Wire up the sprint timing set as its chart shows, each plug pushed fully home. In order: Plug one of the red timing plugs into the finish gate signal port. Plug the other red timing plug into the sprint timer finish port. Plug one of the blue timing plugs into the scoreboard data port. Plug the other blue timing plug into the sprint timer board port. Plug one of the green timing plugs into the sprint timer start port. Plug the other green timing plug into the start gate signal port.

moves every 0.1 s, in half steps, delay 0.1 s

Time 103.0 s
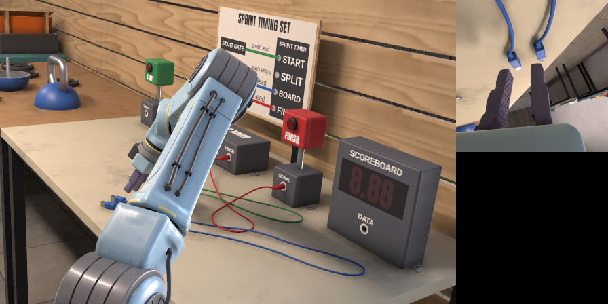C517 R450620564451587500464480409022e500541495

R457516493502504500500
R453522494
R463524493
R483524494
R494516497
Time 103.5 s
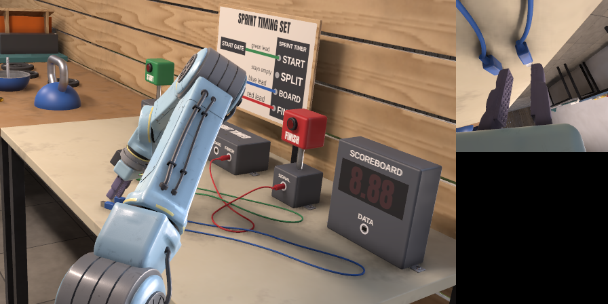C517 R440625563451587502462481409022e495541497

R498506500
hold
hold
R502502502
R502506502498502500477
R502506502
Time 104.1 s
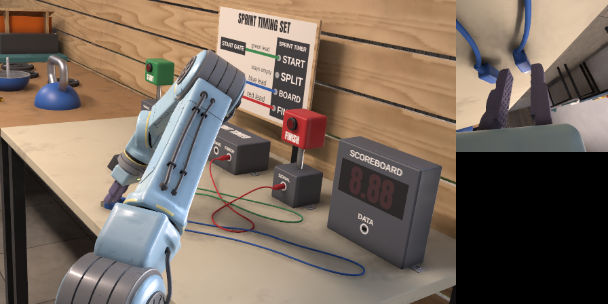C517 R439627563451587502462481409022e495542497

hold
hold
hold
hold
hold
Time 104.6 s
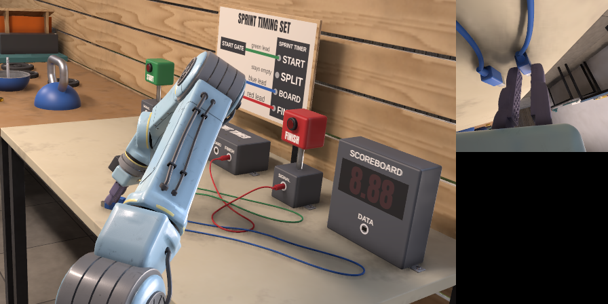C517 R439627563451587501462480410012e495543498

hold
R500486500
R502470500
R518452498504510498500
R538444495507520493500
R559458491511530489500
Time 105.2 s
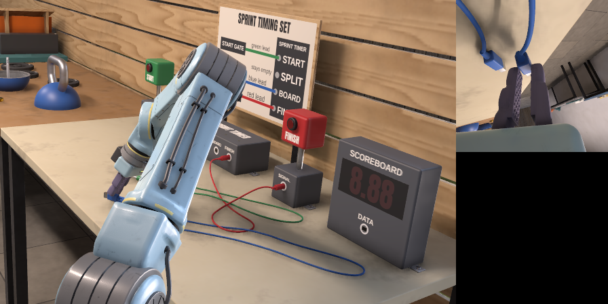C517 R442620562453588505457482412012e495539495

R575484489512538486500
R585496487514544484500
R587498485514544480500
R585500485511544478500
R585498485509544479500
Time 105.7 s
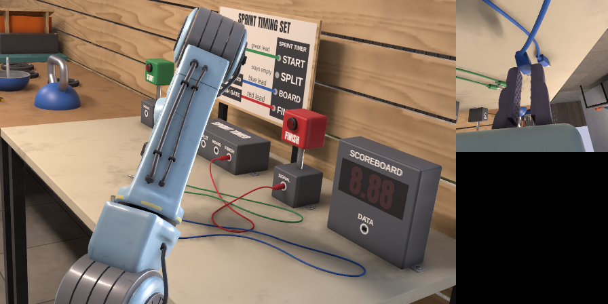C517 R463616559473591530426500433012e494523480

R589498485507544477500
R589498483505544477500
R587498483503542475500
R588496481501544476500
R588498481499544476500
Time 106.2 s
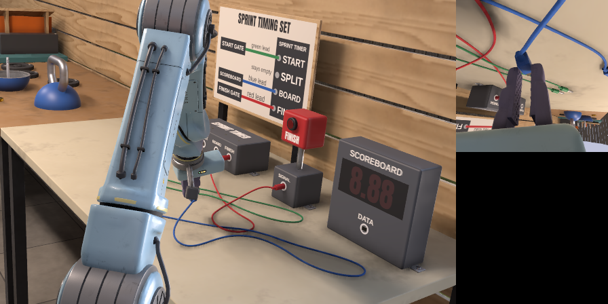C517 R487616555507591540407521468012e481515473

R590498479497544476500
R590496479495544474500
R592496479493544475500
R588496477491542477500e450530536
R588496475489542477500e459538543
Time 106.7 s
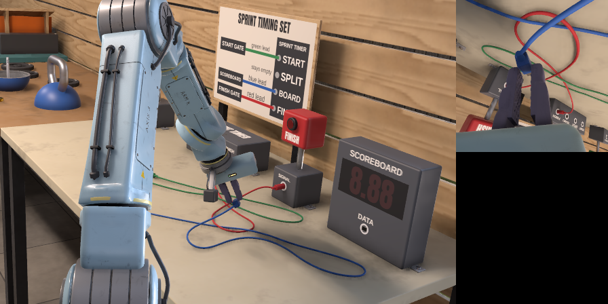C517 R509615549537588529408538503012e466517477

R588496475487542475500
R592498475485542474500
R592498475482540472500
R590500475482536468500
R584502476479530464500
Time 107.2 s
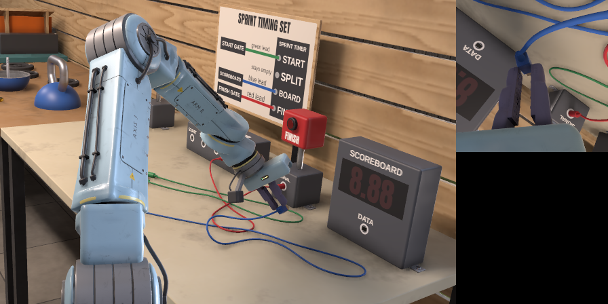C517 R537614542564577496428562532012e459529490

R578502476477526463500
R574502477475522463500
R570502479475518461500
R564502480473514459500
R556502483473512459500
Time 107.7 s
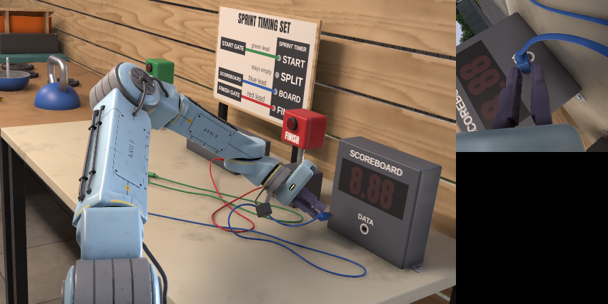C517 R557614535582546467462588528012e458552506

R548504484475510463500
R543504487476508467500
R531502492481506474500
R520502496488504483500
R507500495495502493500
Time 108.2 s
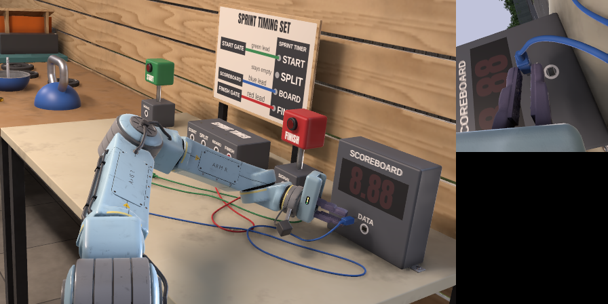C517 R569615532588512454491599510012e459577516

R502500498
hold
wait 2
R504510503
R509520509502500502500
R512530513504500503500
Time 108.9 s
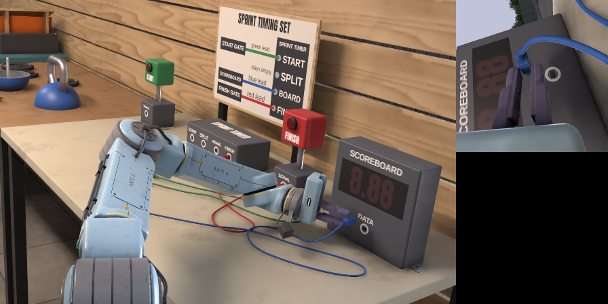C517 R569616532588510453493599509012e460581516

R514532514506500503500
R514526512504500503500
R513514510502500502500
R513504508
R515500510
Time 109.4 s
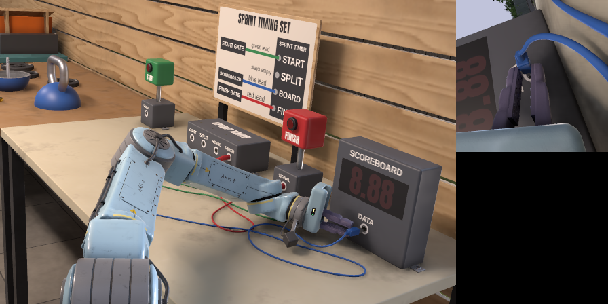C517 R573622535587514454491599513012e466584517

R513498508
R511500509
hold
hold
R502500502
